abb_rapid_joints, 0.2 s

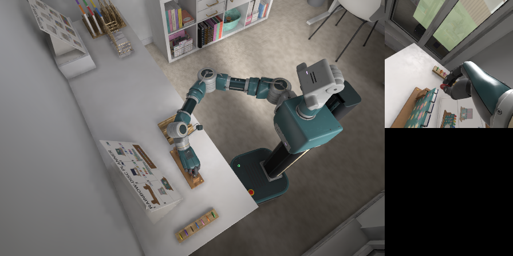R joints 83 38 -82 88 124 -61 -64, 540 7 948, 6 24 -97, -21 95 22, 0, tips 15 38 124, 24 53 126, 7 54 125, -10 43 56, -22 42 51. Torso joints 628. Base. Camera 633 310 1990, -13 -44 -89, -95 32 -1
MoveAbsJ [83.1,38.4,-81.5,87.9,123.8,-61.4,-63.9], vmax, fine, tool0;
g_MoveTo 0.0;
Set_thumb [14.6,38.4,124.3];
Set_index [23.7,52.8,125.8];
Set_middle [6.8,54.0,124.9];
Set_ring [-10.5,43.1,55.7];
Set_little [-22.1,41.6,50.5];
Set_torso [627.5];
Set_base [0.0,0.0,0.0];

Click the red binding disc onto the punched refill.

MoveAbsJ [82.4,38.3,-81.8,86.8,124.2,-64.1,-68.4], vmax, fine, tool0;
g_MoveTo 0.5;
Set_thumb [17.4,56.4,117.4];
Set_index [22.1,43.5,121.9];
Set_middle [5.9,46.2,121.1];
Set_ring [-10.7,43.4,55.6];
Set_little [-21.5,41.1,50.7];
Set_base [0.0,-0.1,0.0];
